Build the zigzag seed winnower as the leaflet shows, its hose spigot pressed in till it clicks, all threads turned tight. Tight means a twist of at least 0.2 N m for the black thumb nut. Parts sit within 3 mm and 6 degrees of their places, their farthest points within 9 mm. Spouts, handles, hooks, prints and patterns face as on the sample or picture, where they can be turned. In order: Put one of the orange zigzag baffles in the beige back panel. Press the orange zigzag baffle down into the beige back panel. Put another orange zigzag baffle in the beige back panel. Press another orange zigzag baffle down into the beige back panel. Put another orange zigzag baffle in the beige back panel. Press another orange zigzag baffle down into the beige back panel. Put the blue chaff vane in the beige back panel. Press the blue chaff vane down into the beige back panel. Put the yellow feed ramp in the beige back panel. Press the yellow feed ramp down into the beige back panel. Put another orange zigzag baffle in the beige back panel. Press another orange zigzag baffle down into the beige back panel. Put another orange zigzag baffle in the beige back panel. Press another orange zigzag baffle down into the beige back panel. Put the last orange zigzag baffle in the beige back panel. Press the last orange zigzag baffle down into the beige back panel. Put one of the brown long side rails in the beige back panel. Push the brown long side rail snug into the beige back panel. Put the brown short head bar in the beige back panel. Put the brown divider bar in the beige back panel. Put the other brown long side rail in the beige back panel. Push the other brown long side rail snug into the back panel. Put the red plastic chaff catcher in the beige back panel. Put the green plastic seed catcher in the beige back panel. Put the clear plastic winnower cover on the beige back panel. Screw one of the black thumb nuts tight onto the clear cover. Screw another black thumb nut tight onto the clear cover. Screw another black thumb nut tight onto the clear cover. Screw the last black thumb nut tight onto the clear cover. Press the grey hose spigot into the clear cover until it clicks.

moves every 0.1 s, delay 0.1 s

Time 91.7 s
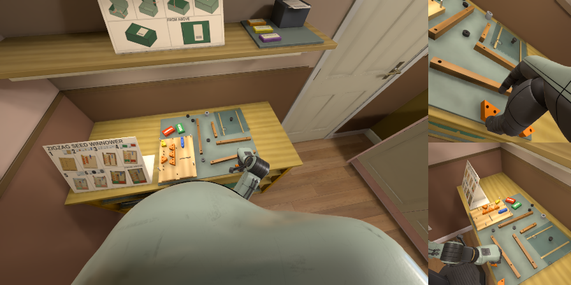C556 R537684337499600500502500600034t519519648i519593650m508552589r487548580e493660244 E480557

hold
R500501500
hold
hold
hold
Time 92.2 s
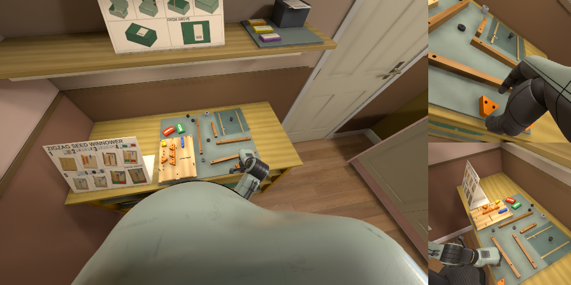C556 R537685337500600500504500600034t519519648i519593650m508552589r487548580e492660243 E480557

R500507500500499500500t500503500i500497500
R501515501t500504500i500495500
R501517501i500495500
R500514500t500504500i500495500
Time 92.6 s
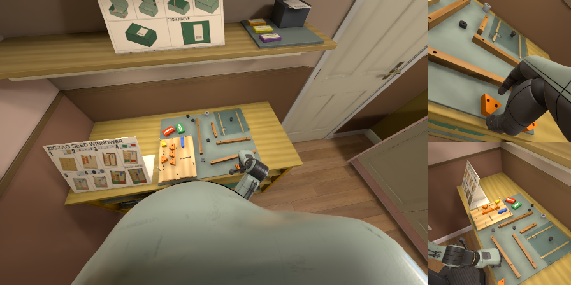C556 R537690337500600500503500600029t520523648i519589650m508552589r487548580e492660243 E480557

R499510500i501495500
R499506499t500503500i501495500
R500502500t500503500i501495500
Rt500503500i500496500
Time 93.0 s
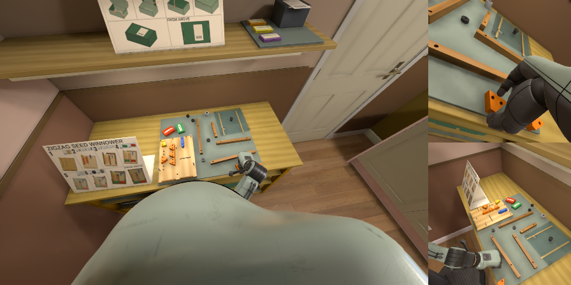C556 R537693337500600500503500600023t520526648i520583650m508552589r487548580e491660242 E480557

R500500500t500503500i500496500
Rt500503500i500496500
Rt499504500i500495500
Rt499500500i499500500
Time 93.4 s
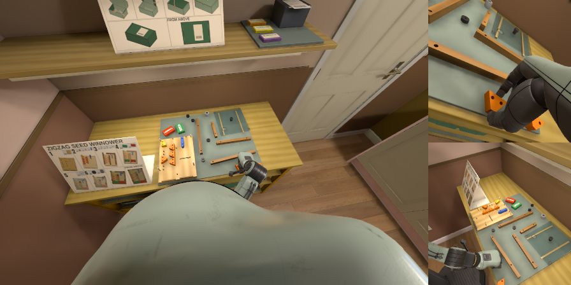C556 R537693337500600500503500600018t520529648i520579650m508552589r487548580e491660241 E480557

R500499500t500503500i500496499r500500499
R499494500t501508498i501491497m500500497r500500497
R497486500500498500500t502512498i502488497m500500496r500500496
R487474500500494500500t502512497
